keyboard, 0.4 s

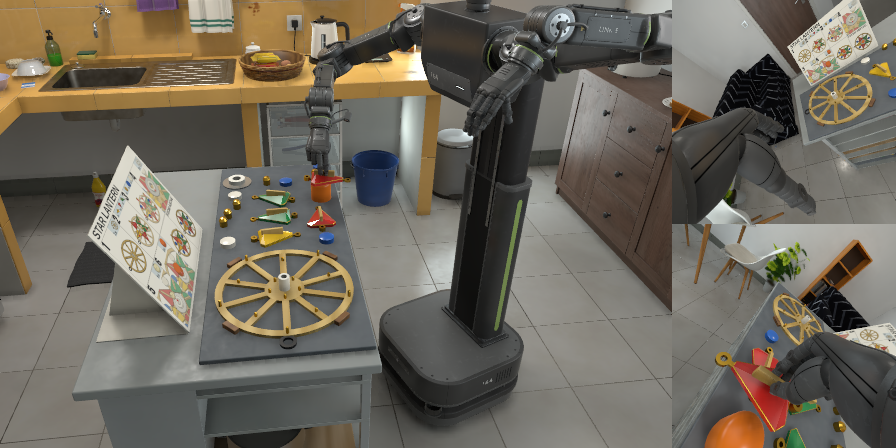R -39 702 1436, 0 100 -6, -7 -6 -100, 3, tips 13 30 105, 20 46 106, 5 47 105, -8 36 47, -19 35 42. L 293 403 1027, 0 100 0, 89 0 46, 81, tips 13 10 103, 18 -89 104, 3 -90 105, -11 -90 102, -24 -88 86. Base. Camera 830, 0 52 85, 100 0 0

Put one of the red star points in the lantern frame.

R> d38 f18 s49 e2 x3 L> s1
